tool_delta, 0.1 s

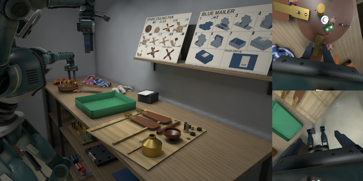R -209 54 891, 0 100 0, 10 0 -99, 110. L -594 375 1779, 1 100 0, -99 1 16, 34. Base. Camera 477, 0 26 96, 100 -1 0

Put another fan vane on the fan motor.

R500500500 L505495476500500502500 B500500500
